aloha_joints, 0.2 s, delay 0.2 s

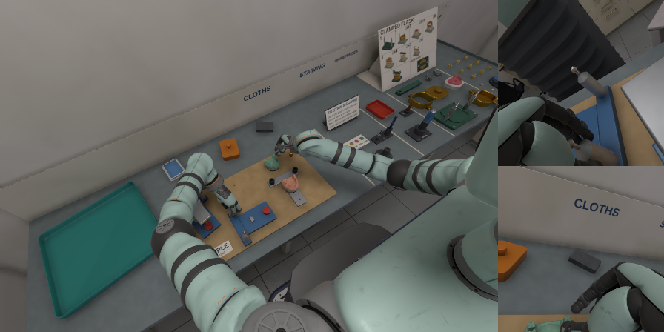R joints 29 20 -33 90 25 -78 106, 550 -115 105, 25 40 -88, 86 -52 0, 5, tips 13 27 104, 13 52 105, 6 37 62. L joints 62 31 -75 54 143 -108 -90, 443 157 73, 0 0 -100, 89 45 0, 21, tips 12 -21 105, 20 -55 106, 5 -55 105. Torso joints 394. Base. Camera 63 234 827, 54 -24 -80, -50 -86 -8
[1.085, 0.537, -1.304, 0.936, 2.504, -1.883, -1.565, 0.26, 0.012, -0.021, 0.105, 0.020, -0.055, 0.106, 0.005, -0.055, 0.105, 0.498, 0.353, -0.568, 1.576, 0.439, -1.360, 1.850, 0.06, 0.013, 0.027, 0.104, 0.013, 0.052, 0.105, 0.006, 0.037, 0.062, 0.394, 0.000, 0.000, 0.000]

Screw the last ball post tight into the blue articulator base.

[1.018, 0.662, -1.268, 1.093, 2.442, -1.579, -1.386, 0.20, 0.012, -0.024, 0.104, 0.020, -0.051, 0.105, 0.006, -0.053, 0.105, 0.500, 0.352, -0.571, 1.565, 0.436, -1.351, 1.848, 0.06, 0.012, 0.027, 0.104, 0.013, 0.052, 0.106, 0.006, 0.037, 0.062, 0.396, 0.000, 0.000, 0.000]
